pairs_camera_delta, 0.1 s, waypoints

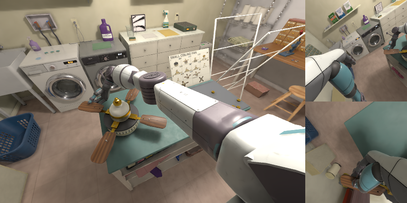R -417 10 785, -60 62 -52, 4 67 74, 0, tips 21 47 152, 34 67 154, 9 67 154. L -592 46 133, 0 69 72, 42 65 -63, 119, tips 21 14 152, 30 -130 154, 6 -130 154. Base. Head -25 46. Camera 685, 0 -69 -72

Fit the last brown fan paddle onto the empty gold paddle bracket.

R: position x=+0 y=+7 z=+8 thumb thumb_x=+2 thumb_y=+16 thumb_z=-5 index index_x=-2 index_y=-7 index_z=-3 middle middle_x=-1 middle_y=-8 middle_z=-4 | L: position x=+0 y=+0 z=-1 rotation rx=-0.1 ry=+0.0 rz=-0.1 | base forward=+0 left=-1 turn_left=+0.0 | head pan=+0.7 tilt=-0.2
